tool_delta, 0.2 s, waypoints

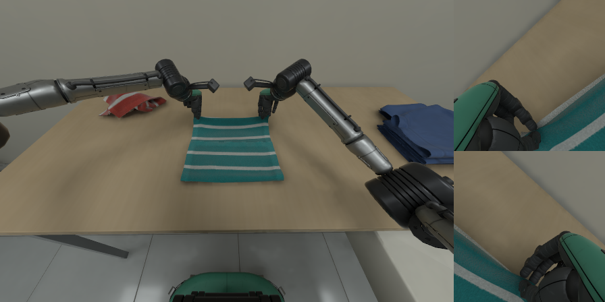R 139 349 488, 0 100 2, -7 -2 100, 2, tips 16 43 122, 21 60 125, 4 59 125, -13 55 122, -28 57 109. L -111 350 492, 1 100 5, -10 5 -99, 0, tips 16 -39 122, 16 -56 124, 6 -45 63, -10 -43 56, -22 -42 51. Base. Head 0 35. Camera 1196, 0 75 66, 100 0 0

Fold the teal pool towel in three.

R500497490500500500498t501509497i500492497m500496499r500499500l500500500 L500502491500500500500t501488496i502513495m500500500r500500500l500500500 B500500500
